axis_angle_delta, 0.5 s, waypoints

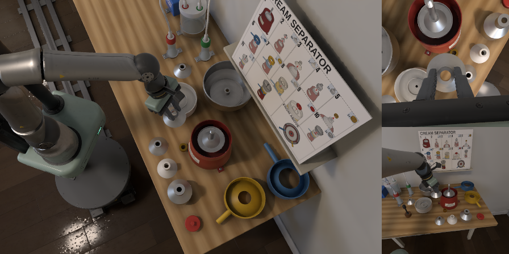R 468 178 1015, 33 -8 -94, -23 -97 0, 28. Base. Camera 647 -172 1934, -11 33 -94, 95 31 -1

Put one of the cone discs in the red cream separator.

position: 10.6 -1.1 3.9; rotation: -0.05 -0.58 -0.81 0.8; gripper: 1.8
base: 0.0 0.0 0.0
